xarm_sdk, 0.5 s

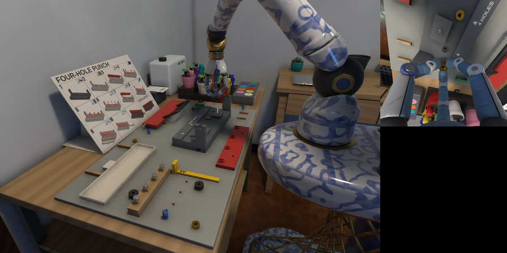R 443 -241 120, -1 0 -100, 97 -22 -1, 12, tips 0 -14 146, 12 6 146, -13 7 146. Base. Camera 203 693 453, 32 -83 -45, -94 -35 -3
arm.set_servo_cartesian([443.1, -240.9, 119.6, -179.7, 0.1, 77.1])
arm.set_gripper_position(73)
arm.move_thumb(0.0, -14.2, 145.7)
arm.move_index(11.9, 6.5, 146.2)
arm.move_middle(-13.0, 6.6, 146.3)
base.move(0.0, 0.0, 0.0)

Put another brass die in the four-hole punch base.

arm.set_servo_cartesian([446.8, -231.5, 79.1, -179.8, -0.1, 76.2])
arm.set_gripper_position(1)
arm.move_thumb(0.0, -5.7, 141.5)
arm.move_index(-1.1, -0.8, 138.5)
arm.move_middle(0.2, -0.3, 139.1)
base.move(-0.1, 0.0, 0.0)
